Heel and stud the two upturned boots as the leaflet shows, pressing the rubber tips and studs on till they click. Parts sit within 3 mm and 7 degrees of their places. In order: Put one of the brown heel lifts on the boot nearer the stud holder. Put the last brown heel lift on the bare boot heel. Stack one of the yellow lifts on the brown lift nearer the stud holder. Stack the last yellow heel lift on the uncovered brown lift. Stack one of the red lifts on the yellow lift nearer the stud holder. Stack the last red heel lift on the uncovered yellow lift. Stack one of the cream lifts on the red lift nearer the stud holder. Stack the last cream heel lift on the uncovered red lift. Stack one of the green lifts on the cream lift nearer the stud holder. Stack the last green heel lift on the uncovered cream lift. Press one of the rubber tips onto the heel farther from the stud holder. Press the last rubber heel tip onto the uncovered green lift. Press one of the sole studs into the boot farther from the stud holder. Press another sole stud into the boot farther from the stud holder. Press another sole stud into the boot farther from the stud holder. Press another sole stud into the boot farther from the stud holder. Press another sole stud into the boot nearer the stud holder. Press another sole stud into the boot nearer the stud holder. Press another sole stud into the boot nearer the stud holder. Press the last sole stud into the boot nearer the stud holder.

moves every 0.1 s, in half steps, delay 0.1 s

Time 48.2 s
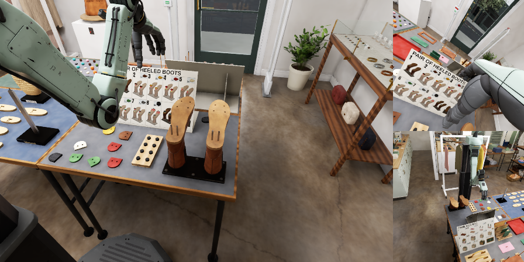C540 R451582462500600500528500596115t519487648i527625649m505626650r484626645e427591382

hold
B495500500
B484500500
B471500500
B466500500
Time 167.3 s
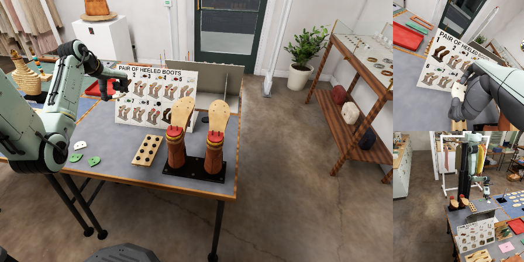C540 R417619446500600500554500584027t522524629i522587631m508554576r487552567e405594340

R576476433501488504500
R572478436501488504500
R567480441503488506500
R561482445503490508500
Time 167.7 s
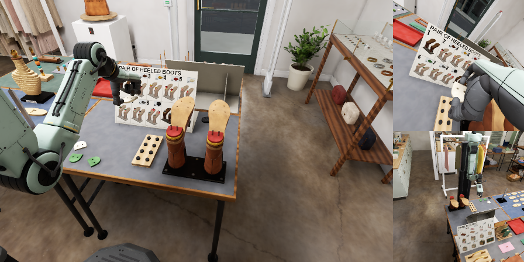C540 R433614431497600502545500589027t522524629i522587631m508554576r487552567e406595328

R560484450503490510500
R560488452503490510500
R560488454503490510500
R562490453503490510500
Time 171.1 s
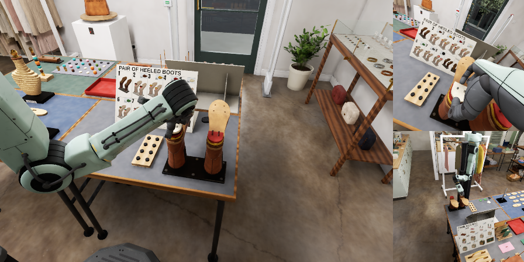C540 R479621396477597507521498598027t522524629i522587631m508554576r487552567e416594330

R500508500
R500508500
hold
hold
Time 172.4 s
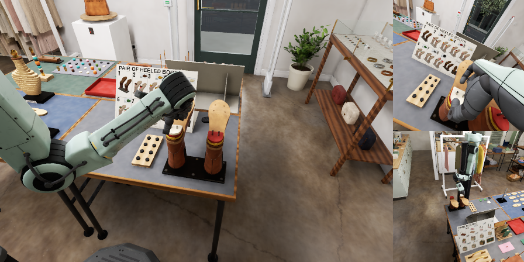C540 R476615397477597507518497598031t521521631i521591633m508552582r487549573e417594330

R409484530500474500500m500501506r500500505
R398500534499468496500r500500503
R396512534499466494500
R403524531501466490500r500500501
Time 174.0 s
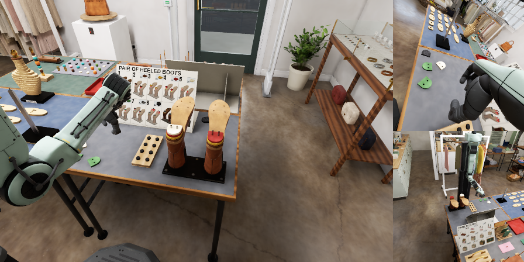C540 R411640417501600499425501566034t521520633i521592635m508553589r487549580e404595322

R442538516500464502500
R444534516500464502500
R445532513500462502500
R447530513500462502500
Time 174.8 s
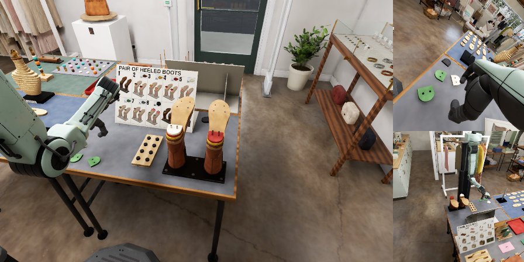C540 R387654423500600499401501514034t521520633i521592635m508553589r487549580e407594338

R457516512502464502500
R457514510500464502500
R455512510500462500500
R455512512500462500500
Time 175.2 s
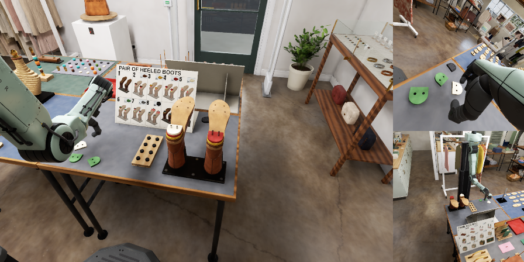C540 R377657425500600500401500486034t521520633i521592635m508553589r487549580e406592348

R457514512500464502500
R459518509500466502500
R463524509500468500500
R474526505500478500500
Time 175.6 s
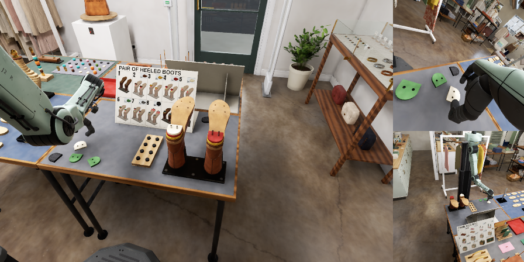C540 R368661427500600500409500459034t521520633i521592635m508553589r487549580e403589359

R486524504500490502500
R494516501500496502500
R498508500500498500500
hold
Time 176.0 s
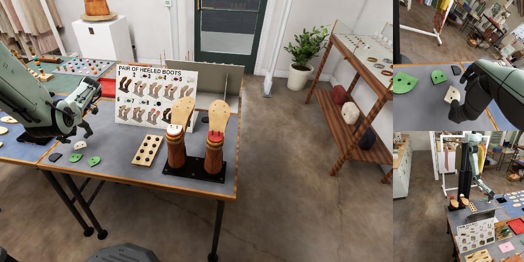C540 R365666428500600500412500452034t521520633i521592635m508553589r487549580e400586365

hold
hold
R500518500
R498536498
R498538498500498500500
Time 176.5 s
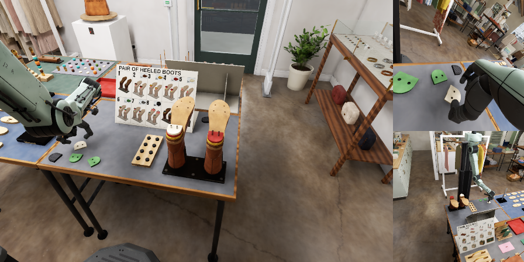C540 R365668428500600500412500452034t521520633i521592635m508553589r487549580e400586366

R500530500
R500522500
R500516500
R500508500
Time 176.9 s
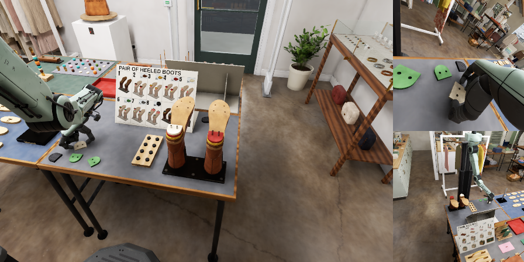C540 R364675428500600499413500451034t521520633i521592635m508553589r487549580e400585369

hold
Rt500502497i500498497
Rt501505496i501495496
hold
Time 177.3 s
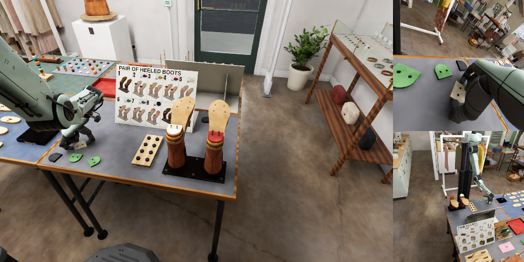C540 R364676428500600500413500451033t521520632i521592634m508553589r487549580e400584370

Rt500501500i500501500
Ri500499500m500500499r500500499
Rt499501502i500497500m500500497r500500497
Rt500502500i500496499m500500496r500500496
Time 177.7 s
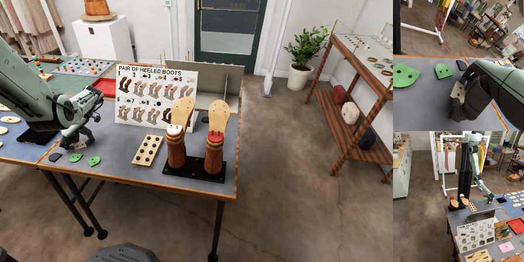C540 R364676428500600500413500451029t521523630i522590631m508553589r487549580e400585370

Rm500500496
Rt501503498i501497498m500500497r500501497
Rt501504497m500500498
Rm500500498
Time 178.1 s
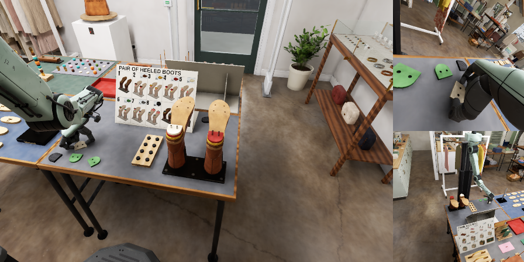C540 R364676428500600500413500451028t521523630i522588631m508553584r487549575e400585369

Ri500496499r500500499
Rt500504499i500495499m500500498r500500498
R500496500
R500494502t500505498i501494498m500500497r500501497
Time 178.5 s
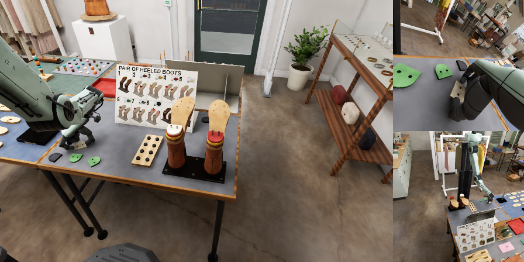C540 R364676428500600500413500451028t522524629i522589630m508553582r487550573e400585370

R500490500t500507498i501492498m500500497
R500484500
R502478498500502500500t500508498i501491498m500501497r500501498
R510466497500508500500
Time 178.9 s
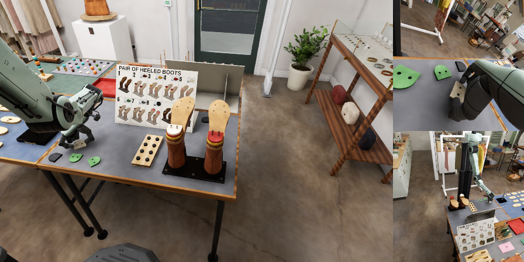C540 R364674428500600500413500451028t522524629i522589630m508553579r487551570e400585368

R522454495500518500500
R531454492500528500500
R539462489500534500500m500500499r500500499
R543468488500536500500
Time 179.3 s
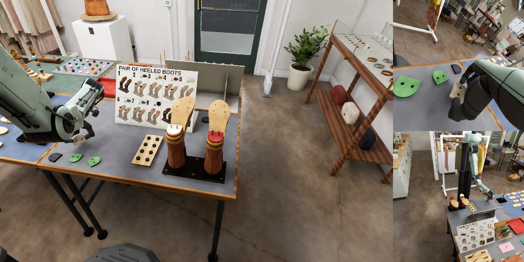C540 R368665427500600500407500463028t522524629i522589631m508554577r487551569e403589360

R545472490498538500500
R545476490498538500500
R545478490500538500500
R545476490500538498500
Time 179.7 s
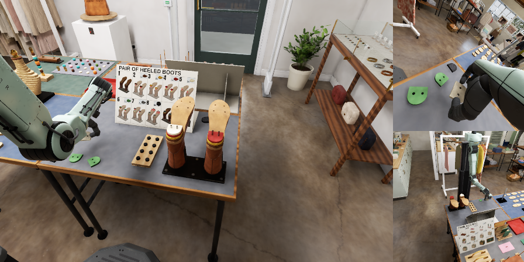C540 R378658425499600500400499490028t522524629i522589631m508554576r487551568e406592347

R545476488500538498500
R545476488500536500500
R545476488500536500500
R545474490500538498500
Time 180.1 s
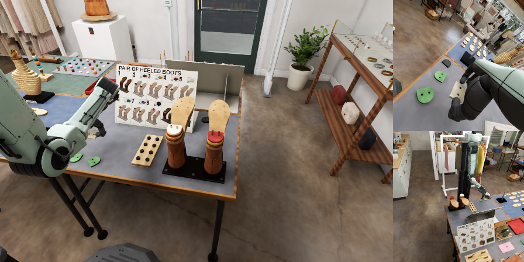C540 R388653422499600500402499519028t522524629i522589631m508554576r487551568e407594336

R547472490500538498500
R547470488500536500500
R547470488500536500500
R549468487498536498500
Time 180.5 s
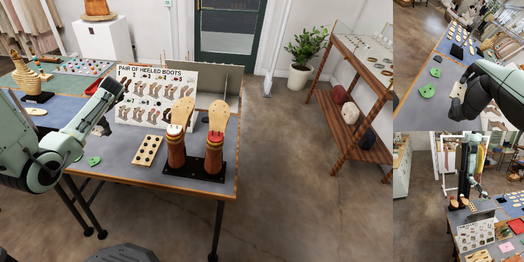C540 R398646420499600500411499546028t522524629i522589631m508554576r487551568e406595327

R549466487498536498500
R547466490500538498500
R547466488500538498500
R547464488500536498500
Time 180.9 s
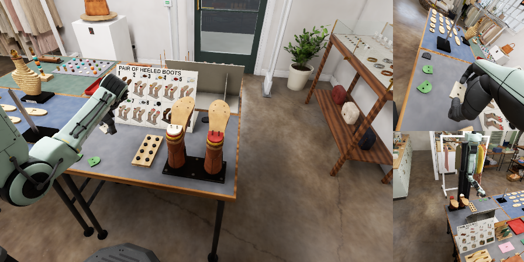C540 R409639417499600500428499570028t522524629i522589631m508554576r487551568e404595321

R549464487500536498500
R549464489500536498500
R549464489498538500500
R547464488498538500500
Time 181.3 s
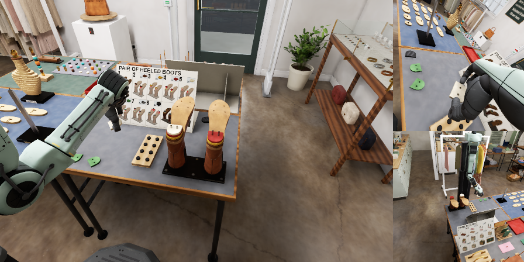C540 R420630414500600500451499587028t522524629i522589631m508554576r487551568e401594317

R547464488500536498500
R547464488500536498500
R549464487500538498500
R549466489498538498500
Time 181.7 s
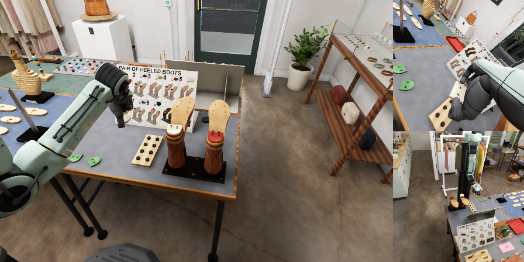C540 R431622412499600500478499597028t522524629i522589631m508554576r487551568e399594315

R549468489498536498500
R549468487500536498500
R549470487500538498500
R551472487500538500500
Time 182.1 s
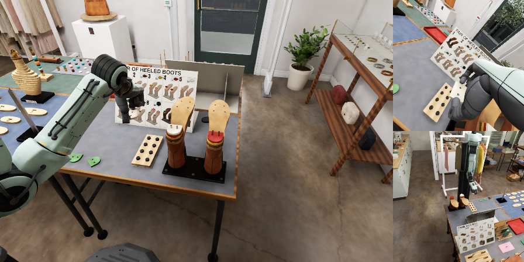C540 R442615409499600500506500600028t522524629i522589631m508554576r487551568e398594316

R551474487498536500500
R553476489498536500500
R553480489500538500500
R553484487500538500500
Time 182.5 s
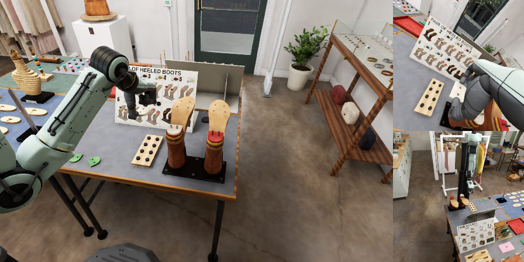C540 R453609406498600500535500594028t522524629i522589631m508554576r487551568e400594319

R555486487500536502500
R555488487500536502500
R557490486500536500500
R557494486502538500500
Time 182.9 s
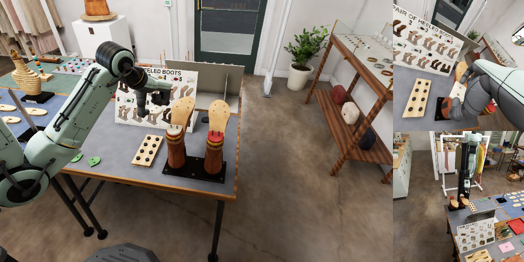C540 R465606403497600502560501580028t522524629i522589631m508554576r487551568e403595322

R557496486502538502500
R559498486502536502500
R561500486500536500500
R561502486500538500500
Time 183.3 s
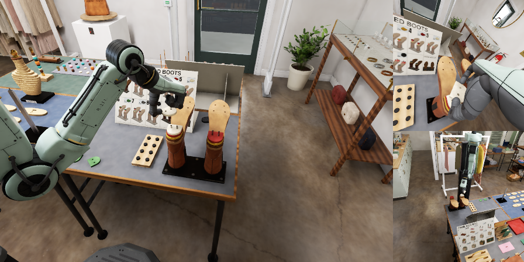C540 R478605400496600505580500560028t522524629i522589631m508554576r487551568e407595326

R559502486502538500500
R558504484502538500500
R560504484500538498500
R561506486500536498500
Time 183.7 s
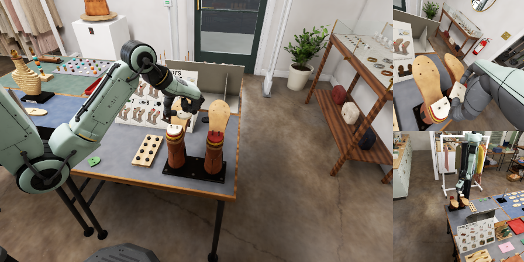C540 R491605397496600508594501534028t522524629i522589631m508554576r487551568e412594331

R561508486500536500500
R563512486500538500500
R561514486500538498500
R557518486500536498500
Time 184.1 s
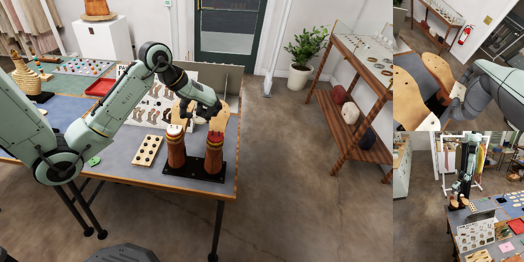C540 R505607394498600509600501506028t522524629i522589631m508554576r487551568e418593336

R553522487500532498500
R539528491498522498500
R522528495498512498500
R508518499500506498500
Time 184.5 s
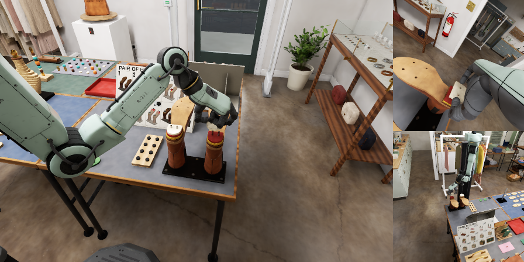C540 R516612391501600509599501483028t522524629i522589631m508554576r487551568e424592339

hold
hold
hold
hold
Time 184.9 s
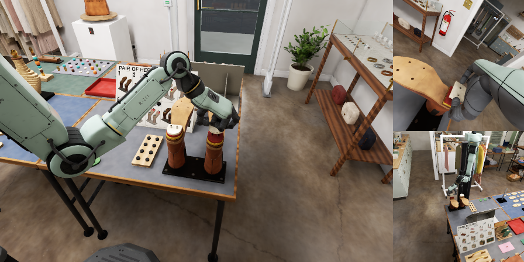C540 R517614391502600509598500480028t522524629i522589631m508554576r487551568e424592339

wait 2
R500502500
R498506500502498498500
R496508501503496496500
R496508501505496495500
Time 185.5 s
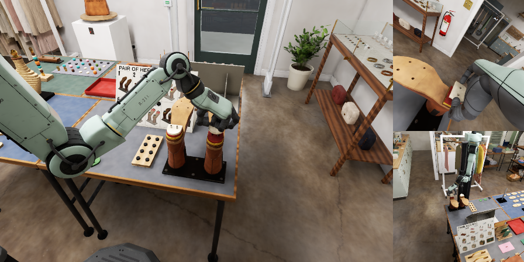C540 R517615391502600509598500481028t522524629i522589631m508554576r487551568e423592339

R498508500
R502508498
R504510497
R502510500
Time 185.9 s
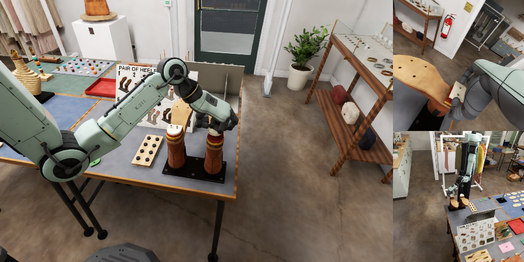C540 R517617391504599511598498483028t522524629i522589631m508554576r487551568e421593337

R500510500
R500508500
R500508500
R500510500
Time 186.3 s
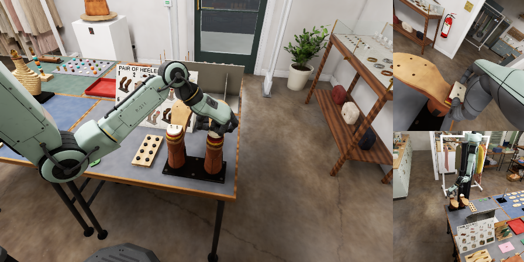C540 R517619391504599511598498483028t522524629i522589631m508554576r487551568e420593337

R500510500
R500508500
R500508500
R500510500
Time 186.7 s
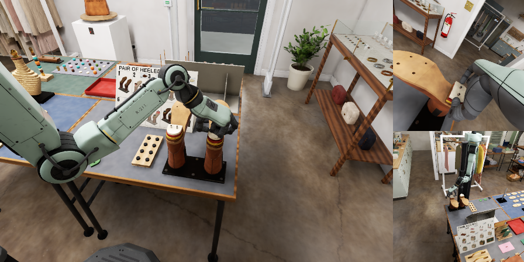C540 R517621391504599511598498483028t522524629i522589631m508554576r487551568e420593336

R500508500
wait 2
R500502500t499505499i501494498
R500500500t500501500i500499500
R500496500t500499500i500501500
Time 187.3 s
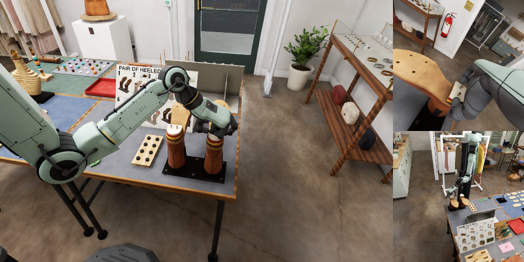C540 R517622391504599511598498483028t522524629i522589631m508554576r487551568e419593336

R500490500
R500480500t500498500i500502500
R496472501m500499506r500498505
R482460504500496500500m500498509r500499506
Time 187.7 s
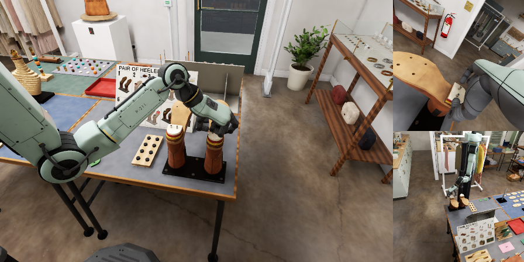C540 R517619391504599511598498483031t522522629i522590631m508554576r487551568e420593336

R463452509500490500500m500498509r500499506
R433456515500482500500m500500507r500499506
R410464520500478500500m499501505r500499505
R398476524498474500500r500499504
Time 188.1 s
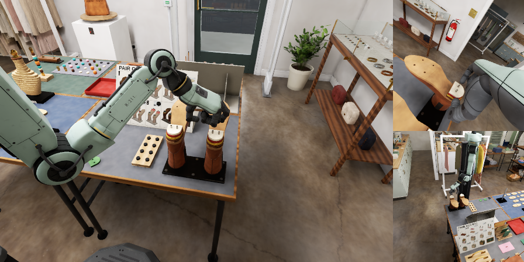C540 R506610393504599512600497492031t522522629i522591631m508552587r487549577e417594335

R395484526496472503500
R395490526494472503500m500500501
R395496526492472503500
R395502526492472503500
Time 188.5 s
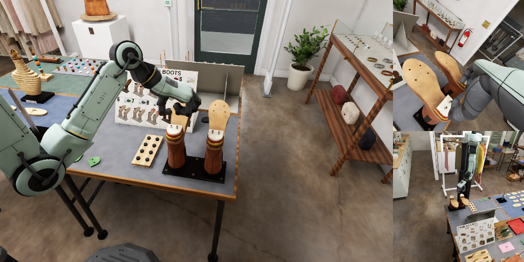C540 R483606399502600509599497513031t522522629i522591631m508553589r487549579e408595328

R393506528492472503500
R393512528492472503500
R395518530492472503500
R399526530494472503500
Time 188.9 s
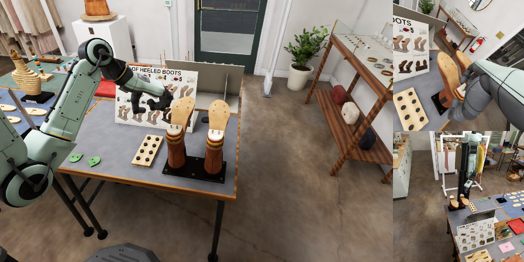C540 R460608404501600502594498533031t522522629i522591631m508553590r487549579e404595321

R399532531496472503500
R401538531498472502500
R403542531500472502500
R403548529501472504500
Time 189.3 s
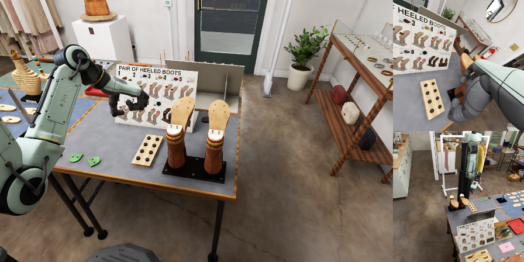C540 R438615411501600500585499552031t522522629i522591631m508553590r487549579e404594315

R403550527501472504500
R404554525500472502500
R406556521500472502500
R407556516501470504500
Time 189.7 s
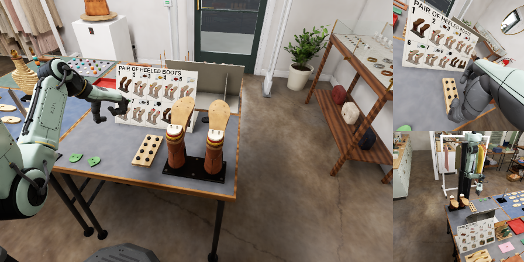C540 R417626416501600499573500569031t522522629i522591631m508553590r487549579e407594311

R407558510501470504500
R407560502501468504500
R407562496500466502500
R410562490502466502500
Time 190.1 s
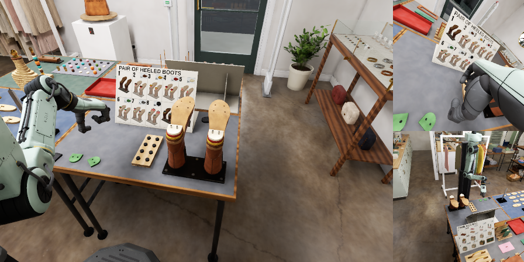C540 R397638418501600499555500584031t522522629i522591631m508553590r487549579e410594310

R411564482501464504500
R412566475501462504500
R416566473501462504500
R426568472501464504500
